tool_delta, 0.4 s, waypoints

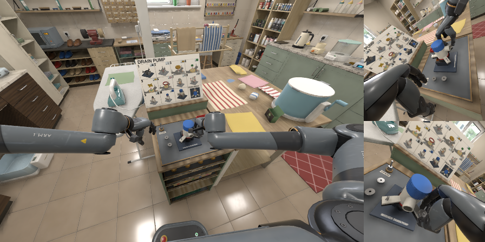R 91 516 413, -1 100 0, -13 -1 99, 18, tips 17 29 123, 25 63 125, 6 64 125, -13 42 56. L -162 457 344, 0 100 0, -47 0 -89, 54, tips 17 -12 124, 27 -82 125, 6 -82 125, -13 -40 66. Base. Head -6 46. Camera 619, 0 71 70, 100 0 0

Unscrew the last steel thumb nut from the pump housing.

R499500500500500501509t500494500i501507500m500505500r500499504 L501500500500500500501t500500501i500500500m500500500r500500500 B500500500 E499500
